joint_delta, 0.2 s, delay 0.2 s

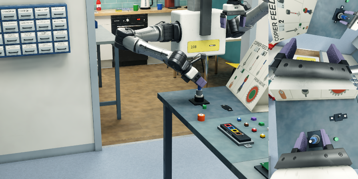R joints 97 56 -109 101 133 -50 114, 520 -208 104, 0 71 -71, 100 1 0, 43. L joints 121 15 -89 90 121 -98 78, 449 -9 367, 0 0 -100, 0 -100 0, 94. Torso joints 277. Camera 2147 -939 620, -93 22 -30, 24 97 -3

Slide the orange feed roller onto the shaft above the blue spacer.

R500505502498502493496505
